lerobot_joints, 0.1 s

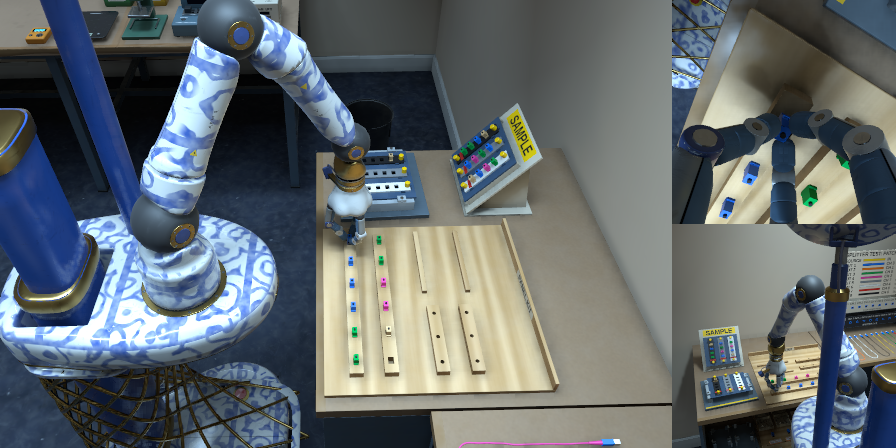R joints -44 26 -17 126 14 30 15, 380 176 49, 0 0 -100, 100 1 0, 10, tips 0 -11 147, 11 6 147, -12 7 147. Torso joints 535. Base. Camera 349 -694 962, 0 70 -71, 100 -1 -1
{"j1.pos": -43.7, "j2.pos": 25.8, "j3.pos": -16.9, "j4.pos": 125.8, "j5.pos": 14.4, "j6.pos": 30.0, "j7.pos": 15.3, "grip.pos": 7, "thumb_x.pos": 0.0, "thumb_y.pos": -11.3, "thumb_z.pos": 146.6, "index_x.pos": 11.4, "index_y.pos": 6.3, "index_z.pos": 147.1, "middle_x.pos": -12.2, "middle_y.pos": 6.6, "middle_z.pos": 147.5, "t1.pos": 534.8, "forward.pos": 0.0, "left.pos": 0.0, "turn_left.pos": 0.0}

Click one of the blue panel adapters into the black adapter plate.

{"j1.pos": -45.8, "j2.pos": 22.7, "j3.pos": -18.5, "j4.pos": 124.3, "j5.pos": 12.3, "j6.pos": 34.5, "j7.pos": 18.0, "grip.pos": 0, "thumb_x.pos": 0.0, "thumb_y.pos": -7.4, "thumb_z.pos": 144.8, "index_x.pos": 3.7, "index_y.pos": 2.6, "index_z.pos": 143.0, "middle_x.pos": -5.2, "middle_y.pos": 3.5, "middle_z.pos": 144.4, "t1.pos": 534.9, "forward.pos": 0.1, "left.pos": -0.2, "turn_left.pos": 0.0}
